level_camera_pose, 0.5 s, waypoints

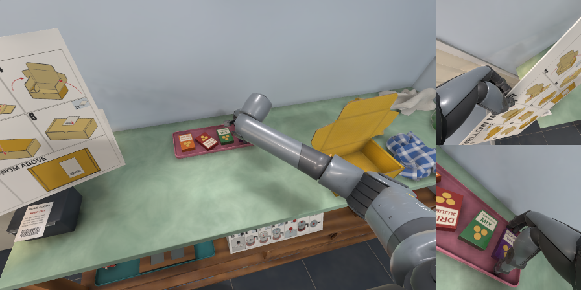R 93 553 587, 9 99 4, -18 -2 98, 83, tips 16 -3 124, 28 96 125, 6 97 125, -17 97 121. L -438 131 267, -2 96 -30, 43 -26 -87, 0, tips 17 -39 122, 24 -52 123, 6 -51 124, -13 -51 120. Base. Camera 1395, 0 73 68, 100 0 0
R523638397509599504482498598083t500500500i500500500m500500500r500500500 L391533317498596470543474413000t500500500i500500500m500500500r500500500 B500500500

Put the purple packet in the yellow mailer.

R523639397509600504482498598070t500505500i500494500m500495500r501492500 Lt505469484i499516492m500512493r500502499 B500500499
